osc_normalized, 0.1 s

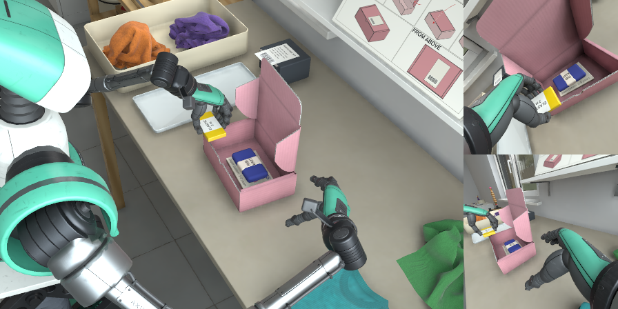R 554 -176 915, -24 71 -67, 82 51 25, 96, tips 15 -12 123, 21 105 124, 4 106 126, -12 107 122, -28 105 102. L 476 148 897, 0 0 -100, -100 1 0, 46, tips 15 -17 124, 21 -77 125, 4 -77 125, -13 -76 122, -28 -75 109. Base. Camera 57 -855 1871, 31 64 -70, 91 -42 1

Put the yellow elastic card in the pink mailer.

[0.000, 0.000, 0.000, 0.000, 0.000, 0.000, -1.00, 0.000, 0.000, 0.000, 0.000, 0.000, 0.000, 0.000, 0.000, 0.000, 0.000, 0.000, 0.000, 0.000, 0.000, 0.000, 0.058, -0.115, -0.009, 0.000, 0.000, 0.000, 0.36, 0.000, 0.000, 0.000, 0.000, 0.000, 0.000, 0.000, 0.000, 0.000, 0.000, 0.000, 0.000, 0.000, 0.000, 0.000, 0.000, 0.000, 0.000]
